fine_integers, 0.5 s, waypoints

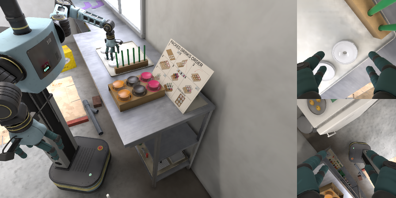R 308 -412 1189, 0 0 -100, -100 -9 0, 84, tips 18 -50 132, 19 50 131, -19 50 131, -19 -50 131. L 242 510 982, 0 -1 -100, -17 -99 1, 92, tips 19 54 131, 19 -54 131, -19 -54 131, -19 54 132. Base. Camera 673 -648 1698, -9 71 -70, 99 14 1
30806,-41210,118858,-23188,21172,79,8389,1843,-4985,13159,1857,5024,13134,-1857,5013,13144,-1857,-5033,13109,24180,50985,98179,31224,-2630,-23,9241,1912,5431,13118,1857,-5429,13115,-1857,-5428,13114,-1857,5417,13162,0,0,0

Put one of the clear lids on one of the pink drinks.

30783,-41222,118833,-23193,21177,76,8393,1844,-4981,13163,1857,5017,13141,-1857,5005,13151,-1857,-5017,13087,23718,51481,91587,31292,-2655,8,9287,1909,5423,13121,1857,-5459,13109,-1857,-5456,13099,-1857,5476,13148,6,-7,4
